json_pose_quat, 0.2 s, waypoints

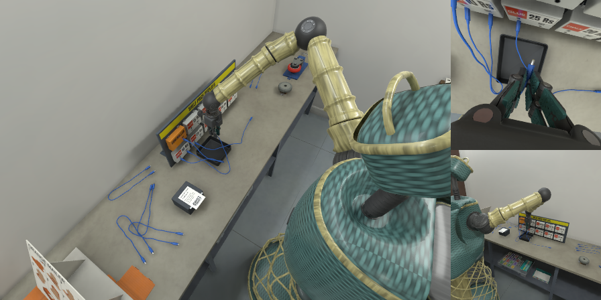R 722 -314 972, 3 -2 -100, -13 -99 1, 11. Base. Camera 228 337 1912, 33 -49 -81, -86 -51 -4
{"arm": {"position": [0.722, -0.314, 0.972], "rotation": [0.007, 0.998, -0.067, 0.018], "gripper": 0.011}, "base": [0.000, 0.000, 0.000]}

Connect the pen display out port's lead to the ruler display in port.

{"arm": {"position": [0.752, -0.285, 0.977], "rotation": [0.002, 0.999, -0.024, 0.023], "gripper": 0.000}}
